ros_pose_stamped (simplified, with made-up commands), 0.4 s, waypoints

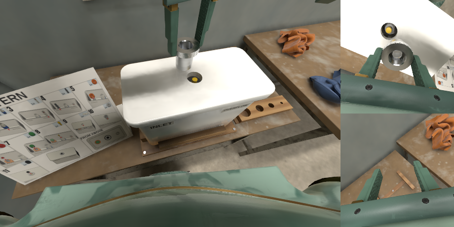R 618 -452 372, 76 -31 -57, -37 -93 1, 60. L 414 -56 367, 0 1 -100, -42 91 1, 55. Base. Camera 184 -6 503, 47 -4 -88, -8 -100 0
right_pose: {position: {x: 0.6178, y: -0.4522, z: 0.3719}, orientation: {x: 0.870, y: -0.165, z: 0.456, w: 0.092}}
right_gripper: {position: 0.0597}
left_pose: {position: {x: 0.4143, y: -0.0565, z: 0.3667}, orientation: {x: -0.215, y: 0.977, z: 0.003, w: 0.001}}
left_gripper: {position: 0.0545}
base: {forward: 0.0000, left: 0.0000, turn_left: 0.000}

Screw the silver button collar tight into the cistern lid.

right_pose: {position: {x: 0.6171, y: -0.4519, z: 0.3721}, orientation: {x: 0.870, y: -0.165, z: 0.456, w: 0.091}}
left_pose: {position: {x: 0.4019, y: -0.0856, z: 0.3487}, orientation: {x: -0.297, y: 0.955, z: 0.001, w: 0.003}}
left_gripper: {position: 0.0446}
